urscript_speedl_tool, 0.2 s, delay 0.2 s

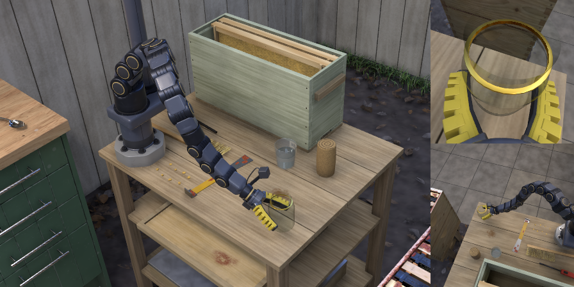R 77 1120 1113, 76 50 -42, -48 0 -88, 61. Camera 1178, -5 61 79, 100 8 0

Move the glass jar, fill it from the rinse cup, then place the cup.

speedl(in_tool([-0.063, -0.015, -0.014, 0.06, 0.00, -0.04]), a=5)
rq_move(119)
